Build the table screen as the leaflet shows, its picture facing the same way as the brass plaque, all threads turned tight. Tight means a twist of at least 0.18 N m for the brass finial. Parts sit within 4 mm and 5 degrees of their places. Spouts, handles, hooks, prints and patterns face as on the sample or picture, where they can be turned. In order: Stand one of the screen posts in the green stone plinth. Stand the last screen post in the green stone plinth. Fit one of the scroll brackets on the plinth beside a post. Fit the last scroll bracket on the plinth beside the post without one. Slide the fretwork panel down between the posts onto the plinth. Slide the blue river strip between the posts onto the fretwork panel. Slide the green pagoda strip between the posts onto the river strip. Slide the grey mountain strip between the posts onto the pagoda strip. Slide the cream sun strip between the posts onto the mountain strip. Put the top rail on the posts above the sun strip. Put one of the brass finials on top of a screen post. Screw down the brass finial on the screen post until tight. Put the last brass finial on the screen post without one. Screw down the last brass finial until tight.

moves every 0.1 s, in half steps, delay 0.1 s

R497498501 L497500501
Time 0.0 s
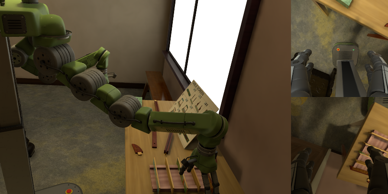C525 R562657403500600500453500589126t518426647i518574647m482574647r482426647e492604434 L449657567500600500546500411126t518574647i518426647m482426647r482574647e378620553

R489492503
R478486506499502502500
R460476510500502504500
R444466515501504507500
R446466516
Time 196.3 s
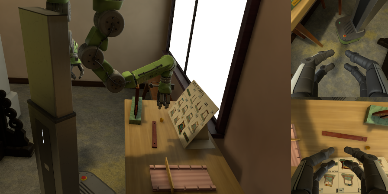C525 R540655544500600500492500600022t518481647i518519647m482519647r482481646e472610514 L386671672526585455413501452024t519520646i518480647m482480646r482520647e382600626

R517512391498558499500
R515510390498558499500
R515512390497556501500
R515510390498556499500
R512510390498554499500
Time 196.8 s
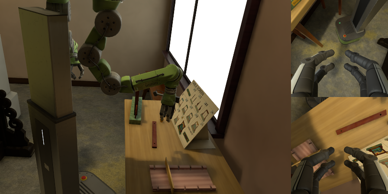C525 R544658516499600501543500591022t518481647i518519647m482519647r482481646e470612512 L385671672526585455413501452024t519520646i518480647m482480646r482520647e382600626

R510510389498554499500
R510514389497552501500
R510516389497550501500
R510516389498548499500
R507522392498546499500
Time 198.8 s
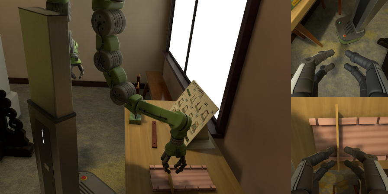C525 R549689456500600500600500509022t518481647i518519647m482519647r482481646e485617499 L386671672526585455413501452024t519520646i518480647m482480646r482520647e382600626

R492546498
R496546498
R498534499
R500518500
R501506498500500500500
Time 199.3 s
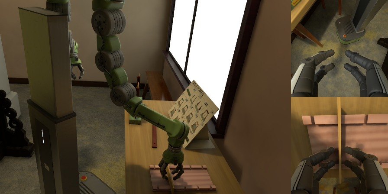C525 R548699456500600500600500509022t518481647i518519647m482519647r482481646e486618498 L386671672526585455413501452024t519520646i518480647m482480646r482520647e382600626

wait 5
R498500499
hold
hold
R498500499t500503500i500497500m500497500r500502500
Rt500505500i500495500m500495500r500504500
Rt500505500
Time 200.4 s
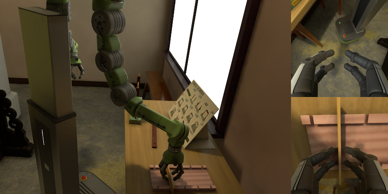C525 R548699456500600500600500509019t518483647i518518647m482518647r482482646e486618498 L386671672526585455413501452024t519520646i518480647m482480646r482520647e382600626

Rt500505500i500495500m500495500r500504500
Rt500505500i500495500m500495500r500504500
Rt500505500i500495500m500495500r500504500
Rt500505500i500495500m500495500r500504500
Rt500505500i500495500m500495500r500504500
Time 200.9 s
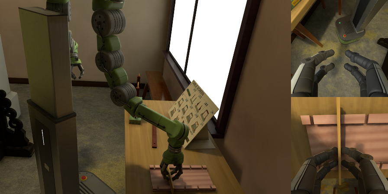C525 R548699456500600500600500509004t518490647i518511647m482511647r482488646e486618498 L386671672526585455413501452024t519520646i518480647m482480646r482520647e382600626

Rt500500499i500499500m500499500r500504501
Rt500499499i500500499r500504500
Rt500505498i500494497m500494497r500503498
Rt500512496i500484493m500485493r500512494
Rt500517492i500476488m500476488r500520489
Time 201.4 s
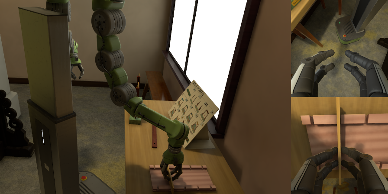C525 R548699456500600500600500509002t518491647i518510647m482509647r482491646e486618498 L386671672526585455413501452024t519520646i518480647m482480646r482520647e382600626

Rt500518491i500474486m500474486r500523487
Rm500475487
Rt500518491m500476487
Rr500522488
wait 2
R498484499
R498464499
R494434503500494500500
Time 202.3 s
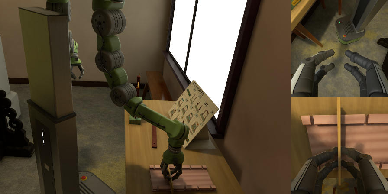C525 R548698456500600500600500509000t518493646i518508646m482508646r482492646e486618498 L386671672526585455413501452024t519520646i518480647m482480646r482520647e382600626

R492412511500484500500
R487406532500472500500
R486410554502466501500
R492420573502460501500
R501432585502458501500e477482526
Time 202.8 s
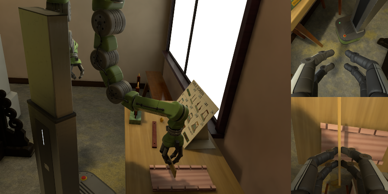C525 R546678463501600500597500526000t518493646i518508646m482508646r482492646e480617503 L386671672526586455413501452024t519520646i518480647m482480646r482520647e382600626

R506444592501456503500
R509450596501454503500
R513456598502452501500
R512458600502450501500
R508462602502448501500
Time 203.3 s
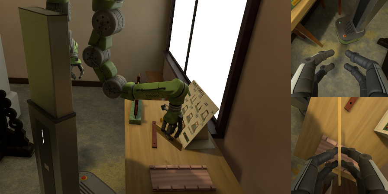C525 R547663487500600499579500562000t518493646i518508646m482508646r482492646e475614509 L386671672526585455413501452024t519520646i518480647m482480646r482520647e382600626

R505464603502446501500
R502466604502446501500
R498468604503444499500
R495470605503444499500t500519490r500521489
R491470604502444501500
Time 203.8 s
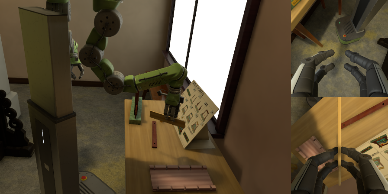C525 R548653514500600499541501591000t518493646i518508646m482508646r482492646e474610512 L386671672526585455413501452024t519520646i518480647m482480646r482520647e382600626

R486470604502444501500
R482472604502442501500
R480474603502442501500
R477472604502444501500
R474472602502444501500
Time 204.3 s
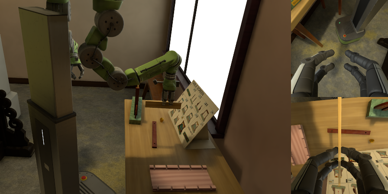C525 R544646542500600499490501600000t518493646i518508646m482508646r482492646e476606516 L386671672526585455413501452024t519520646i518480647m482480646r482520647e382600626

R470474600502444501500e513474526
R466476600504444502500e511468526
R464478599504446502500e512470532
R462478598502446501500e514476537
R461478597503448499500e514480542
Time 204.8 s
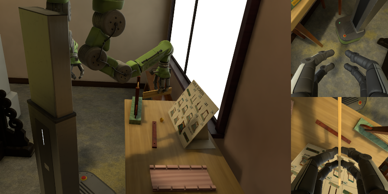C525 R536639569500600499443500582000t518493646i518508646m482508646r482492646e479598523 L386671672526585455413501452024t519520646i518480647m482480646r482520647e382600626

R458480598503448499500
R454480596502450501500
R453482595502452501500
R451484594502454501500
R446488594502456501500
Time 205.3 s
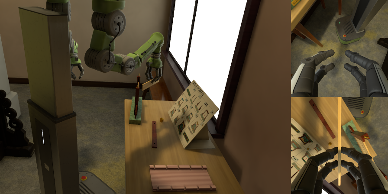C525 R524634595500600499412500548000t518493646i518508646m482508646r482492646e482593535 L386671672526585455413501452024t519520646i518480647m482480646r482520647e382600626

R445488593503460499500
R444494590503462499500
R443500587502464501500
R451512573502470501500
R461524554502476501500t500519489i500474486m500477488r500520490
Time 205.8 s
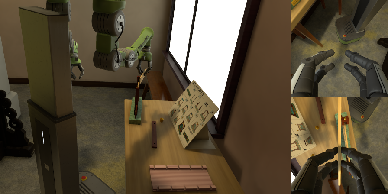C525 R510633620500600499401500513000t518493646i518508646m482508646r482492646e481589551 L385671672526586455413501452024t519520646i518480647m482480646r482520647e382600626

R477532529504486502500
R493530508
R502518496503500499500
hold
R502500496
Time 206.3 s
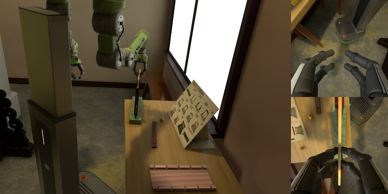C525 R504639628500600500400500502000t518493646i518509646m482508646r482492646e480591556 L386671672526585455413501452024t519520646i518480647m482480646r482520647e382600626

hold
R499500497
R497508496501496498500
R494518494499494497500
R494522494
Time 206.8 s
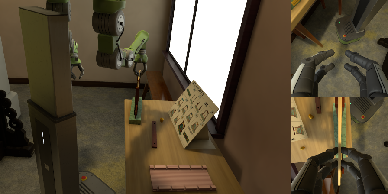C525 R504640628501600500400501501000t518493646i518509646m482508646r482492646e480592556 L385671672526585455413501452024t519520646i518480647m482480646r482520647e382600626

R497522496
R501524498
R501526498
R499532497501498498500
R500534496
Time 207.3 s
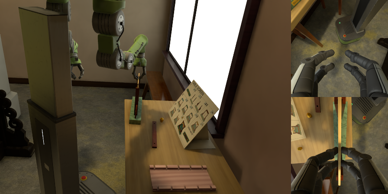C525 R503647628501600499400501499000t518493646i518509646m482508646r482492646e479595555 L385671672526585455413501452024t519520646i518480647m482480646r482520647e382600626

R500530496
R502520496
hold
hold
hold
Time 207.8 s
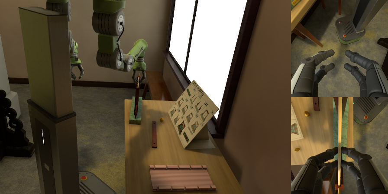C525 R503653628502600500400502498000t518493646i518509646m482507646r482492646e479598554 L385671672526585455413501452024t519520646i518480647m482480646r482520647e382600626

Rt500515493i500480490m500482492r500515494
Rt500505498i500493497m500494498r500505498
Rt500499500i500501500m500501500r500499500
R499502497t500499500i500501500
Rt500498500i500501500m500502500r500499500
Ri500502500m500502500r500498500
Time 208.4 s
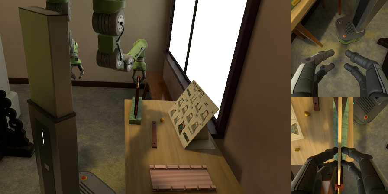C525 R503653628502600500400502498004t518491647i518511647m482509647r482490646e479598554 L385671672526585455413501452024t519520646i518480647m482480646r482520647e382600626

Rt500496500i500504500m500504500r500496500
Rt500497499
Rt500497500m500503500r500498500
hold
R500496496t500497500i500502500m500503500r500498500
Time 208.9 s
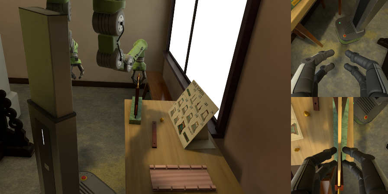C525 R503654628502600500400502498012t518487646i518514647m482513647r482486646e479598554 L386671672526585455413501452024t519520646i518480647m482480646r482520647e382600626

R500482496t500494500i500504500m500505500r500495500
R502466496t500495500
R501456498
R499458497
R499474497m500501500
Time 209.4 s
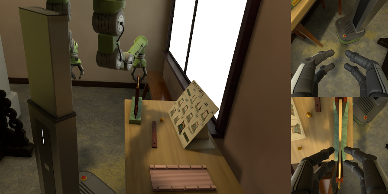C525 R503647628502600500400502498021t518481647i518518647m482518647r482481646e479596555 L386671672526585455413501452024t519520646i518480647m482480646r482520647e382600626

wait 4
R500498496
hold
R502498496
R502498496
hold
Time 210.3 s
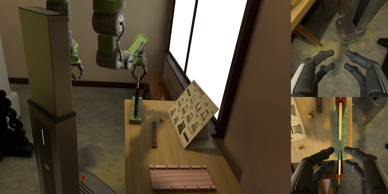C525 R503645628502600500400502498021t518481647i518518647m482519647r482481646e479594555 L385671672526585455413501452024t519520646i518480647m482480646r482520647e382600626

hold
R508492486t500494500i500506500m500505500r500494500
R516484470t500491500i500510500m500509500r500491500
R532474445499502502500e508490465
R545468426e507488454
R549476410e506494444
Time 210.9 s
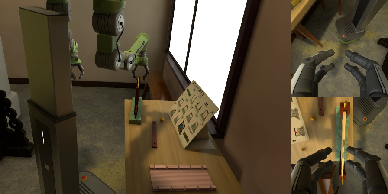C525 R507642622502600500400502499037t518473647i518526647m482526647r482474646e480594551 L385671672526585455413501452024t519520646i518480647m482480646r482520647e382600626

R548488403500502500500
R543510400
R538528405499502502500
R532546408
R528556411
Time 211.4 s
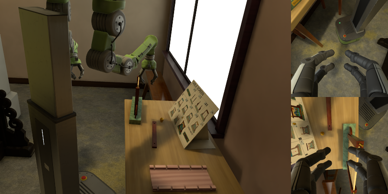C525 R519642599501600501400501500040t518472647i518528647m482528647r482472646e479596534 L385671672526585455413501452024t519520646i518480647m482480646r482520647e382600626

R525564413498502499500
R523568417
R522570418500502500500
R523572421500502500500
R523574424500502500500
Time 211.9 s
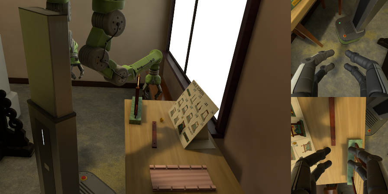C525 R526658577500600500400500501040t518472647i518528647m482528647r482472646e473604520 L385671672526585455413501452024t519520646i518480647m482480646r482520647e382600626

R522576426500502500500
R522578430500502500500
R524580436
R520582447
R514578462500502500500
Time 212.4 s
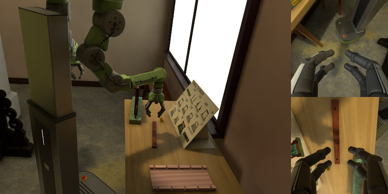C525 R532679559499600500400499503040t518472647i518528647m482528647r482472646e469610514 L385671672526585455413501452024t519520646i518480647m482480646r482520647e382600626

R507560479
R502540492
R499520497
hold
hold
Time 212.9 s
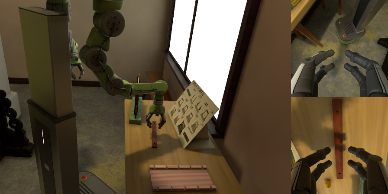C525 R534693554499600500400499504040t518472647i518528647m482528647r482472646e470613514 L386671672526585455413501452024t519520646i518480647m482480646r482520647e382600626

hold
hold
R503516499499500497500
R504534500
R501550498
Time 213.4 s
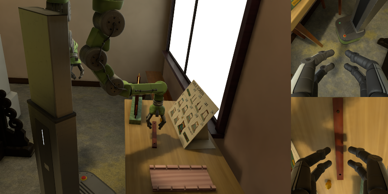C525 R534695554500600500400500504040t518472647i518528647m482528647r482472646e470613514 L385671672526585455413501452024t519520646i518480647m482480646r482520647e382600626

R501556498
R499548497
R501530498
R499514497
R499504497
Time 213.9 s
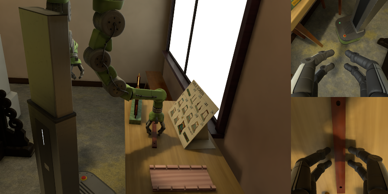C525 R534706554500600500400500504040t518472647i518528647m482528647r482472646e473616516 L386671672526585455413501452024t519520646i518480647m482480646r482520647e382600626

hold
hold
Rt500503500i500497500m500497500r500502500
Rt500505500i500494500m500495500r500505500
Rt500505500m500495500
Rt500505500i500494500m500495500r500504500
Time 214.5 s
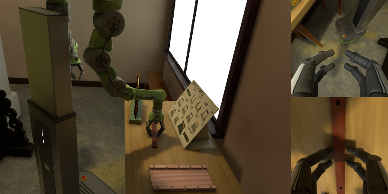C525 R534706554500600500400500504033t518476647i518525647m482525647r482475646e473616516 L386671672526585455413501452024t519520646i518480647m482480646r482520647e382600626

Rt500505500i500494500m500495500r500504500
Rt500505500i500494500m500495500r500504500
Rt500505500i500494500m500495500r500504500
Rt500499500i500500499m500500499r500504501
Rt500504499i500494498m500494498r500504499
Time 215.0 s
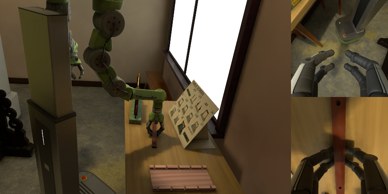C525 R534706554500600500400500504024t518481647i518520648m482520647r482480647e473616516 L385671672526585455413501452024t519520646i518480647m482480646r482520647e382600626

Rt500511496i500484494m500485494r500513495
Rt500517493i500475490m500476490r500521490
Rt500518492i500473488m500474489r500524489
Rr500523490
hold
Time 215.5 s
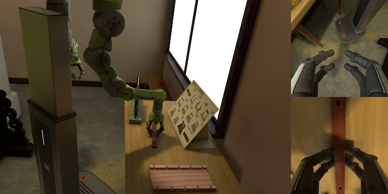C525 R534707554500600500400500504021t518482646i518519647m482519646r482482646e473616516 L386671672526585455413501452024t519520646i518480647m482480646r482520647e382600626

hold
R499484497
R498462499
R498434504
R496410511
R490398522500498500500e492472498
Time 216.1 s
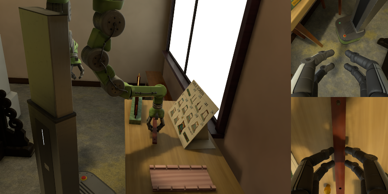C525 R534697555501600500400501504021t518482646i518519647m482519646r482482646e471615515 L386671672526585455413501452024t519520646i518480647m482480646r482520647e382600626

R485396531
R482400538
R480402544
R476404548
R472406551
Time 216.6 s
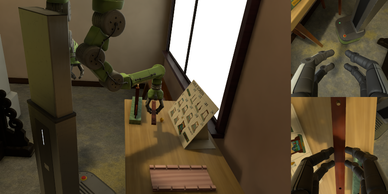C525 R530670564501600500400501503021t518482646i518519647m482519646r482482646e469608515 L385671672526585455413501452024t519520646i518480647m482480646r482520647e382600626

R469408553
R463412555
R459416558
R456420560
R451428564501498503500
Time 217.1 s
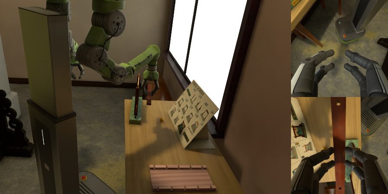C525 R520648579501600500400501503021t518482646i518519647m482519646r482482646e472601519 L385671672526585455413501452024t519520646i518480647m482480646r482520647e382600626

R446436566
R436448567
R427464567
R424490561e493494533
R424512552e490504526
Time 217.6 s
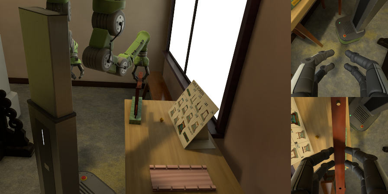C525 R504634597501600500400501502021t518482646i518519647m482519646r482482646e474594529 L386671672526585455413501452024t519520646i518480647m482480646r482520647e382600626

R440522535
R460520519
R483512507
hold
hold
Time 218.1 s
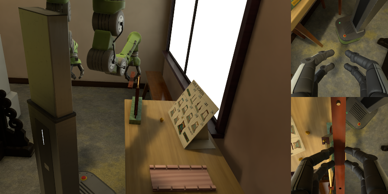C525 R492639605500600500400500502021t518482646i518519647m482519646r482482646e472596533 L385671672526585455413501452024t519520646i518480647m482480646r482520647e382600626

hold
R507500508
R514502521
R524502536500498500500
R530502546
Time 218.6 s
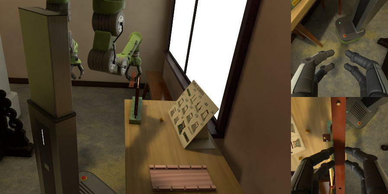C525 R494639608500600500400500502021t518482646i518519647m482519646r482482646e472596535 L385671672526585455413501452024t519520646i518480647m482480646r482520647e382600626

R533502552
R533504552
R530504546
R524504536
R513508518501500498500
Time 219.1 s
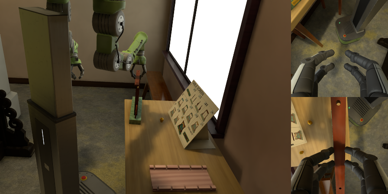C525 R502641621500600499400500501021t518482646i518519647m482519646r482482646e478594549 L386671672526585455413501452024t519520646i518480647m482480646r482520647e382600626

R504514505
R500516496
R500510496
R500506496
hold
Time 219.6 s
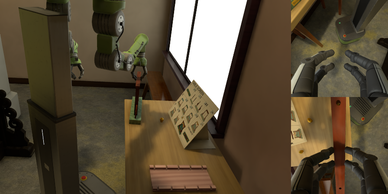C525 R503644623500600499400500501021t518482646i518519647m482519646r482482646e479595551 L385671672526585455413501452024t519520646i518480647m482480646r482520647e382600626

hold
hold
R501504498
R501510498
R501512498i500474489m500476490r500523490
R501512498
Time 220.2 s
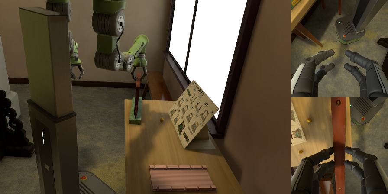C525 R503646623500600499400500501021t518482646i518519647m482519646r482482646e479596551 L385671672526585455413501452024t519520646i518480647m482480646r482520647e382600626

R499508497
R499502497502498501500
hold
R500500496500500500500
Rt500513495i500480492m500482493r500518493
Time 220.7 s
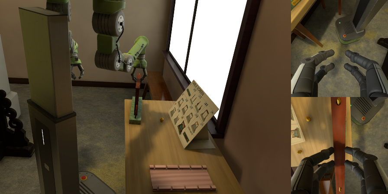C525 R503648624500600500400500500021t518482646i518519647m482519646r482482646e479597551 L385671672526585455413501452024t519520646i518480647m482480646r482520647e382600626

Rt500505498i500493498m500493498r500506498
Rt500499500i500501500m500501500r500499500
Rt500499500i500501500m500501500r500499500
Rt500499500i500502500m500502500r500499500
Rt500498500i500502500m500502500r500498500
Rt500495500i500505500m500505500r500495500
Rt500495500r500495500
hold
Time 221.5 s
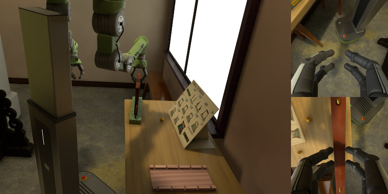C525 R503648623500600499400500501029t518478647i518523647m482523646r482478646e479597551 L386671672526585455413501452024t519520646i518480647m482480646r482520647e382600626

hold
R499494497t500497500i500502500m500502500r500497500
R499482497m500502500
R499466497
R502458496
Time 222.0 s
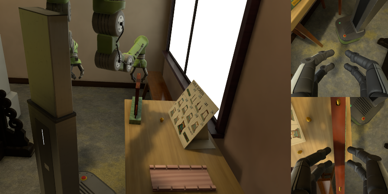C525 R503646623500600500400500501039t518472647i518527647m482527647r482473646e479596551 L385671672526585455413501452024t519520646i518480647m482480646r482520647e382600626

R502460496
R500474496
R499488497
hold
hold
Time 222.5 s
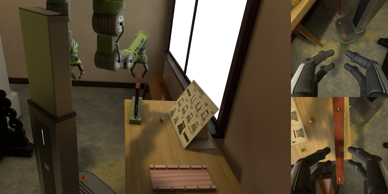C525 R503639623500600500400500501040t518472647i518527647m482528647r482472646e479593552 L385671672526585455413501452024t519520646i518480647m482480646r482520647e382600626

R513496489500494500500t500503500i500496500m500497500r500502500
R530494478500488500500t500505500i500494500m500495500r500504500
R554496459500476500500t500505500r500504500
R573504446500464500500t500505500m500496500r500504500
R584520439500456500500t500501500i500498499m500499500r500501500
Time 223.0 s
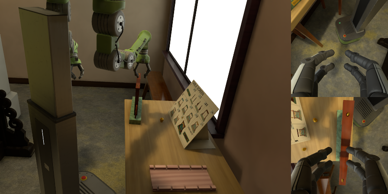C525 R509638620500600500400500492031t518476647i518523647m482524647r482475646e481592549 L385671672526585455413501452024t519520646i518480647m482480646r482520647e382600626

R584536439500450500500t500505498i500491497m500492498r500507498
R579548443500446500500t500501500i500499500m500499500r500501500
R575556445500444500500t500503499i500496499m500496499r500504499
R569564449500442500500t500499501i500504501m500502501r500499501
R565570451501442498500r500500501
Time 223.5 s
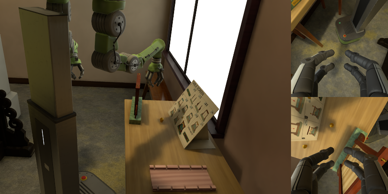C525 R530648605499600500414499448022t518480646i518518646m482519646r482479646e487595542 L386671672526585455413501452024t519520646i518480647m482480646r482520647e382600626

R561578456501444498500
R553586461501446498500
R541594470501450498500e520514497
R530598478501454498500
R519596485501460498500
